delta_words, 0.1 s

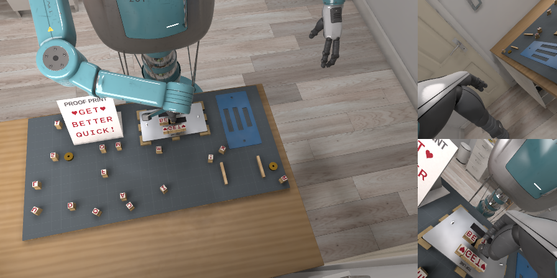R -72 813 466, 3 99 -14, -20 14 97, 3, tips 16 34 124, 16 59 125, 7 45 63. L 379 706 655, 0 100 0, -22 0 98, 96, tips 15 12 123, 21 -106 124, 4 -106 125. Base. Camera 876, 4 90 43, 100 -5 0

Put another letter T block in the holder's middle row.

R right 0 close 3t501512496i502489496m500499500
